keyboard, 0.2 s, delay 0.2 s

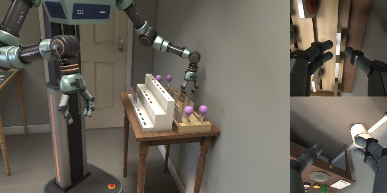R -205 365 708, 17 98 -12, 57 0 82, 56, tips 0 -37 145, 12 36 146, -12 36 146. L 313 515 1405, -4 100 0, 97 4 23, 20, tips 0 19 146, 12 -18 147, -12 -18 147. Base. Camera 630, 2 37 93, 100 -6 0

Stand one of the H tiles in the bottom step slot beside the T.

L> f15 x11 thumb 0 -3 0 index 0 3 0 middle 0 3 0
